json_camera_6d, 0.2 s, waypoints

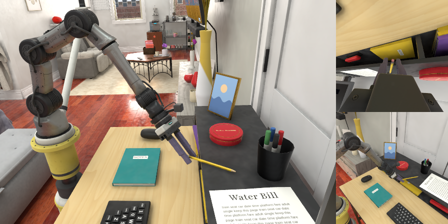R 72 147 726, 60 80 -1, 53 -39 75, 24. Camera 562, -5 -90 -43
{"arm": {"position": [0.072, 0.147, 0.726], "rotation": [-0.599, 0.457, 0.658, 0.532, -0.386, 0.753], "gripper": 0.024}}

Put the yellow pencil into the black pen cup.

{"arm": {"position": [0.073, 0.147, 0.725], "rotation": [-0.649, 0.382, 0.658, 0.533, -0.389, 0.751], "gripper": 0.024}}
